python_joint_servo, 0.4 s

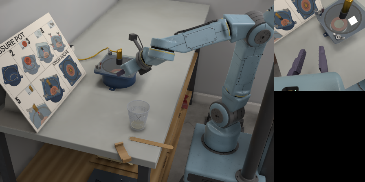R joints 38 -11 71 109 -54 59 -121, 447 177 143, 70 -27 -66, -37 -93 -1, 38. Torso joints 256. Camera 132 1173 732, 22 -81 -55, -96 -29 3
arm.servo_j([0.671, -0.186, 1.231, 1.905, -0.941, 1.026, -2.103])
arm.gripper.move(0.038)
torso.move(0.256)

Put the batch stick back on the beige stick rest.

arm.servo_j([1.001, -0.207, 1.627, 1.786, -0.903, 1.216, -2.120])
arm.gripper.move(0.040)
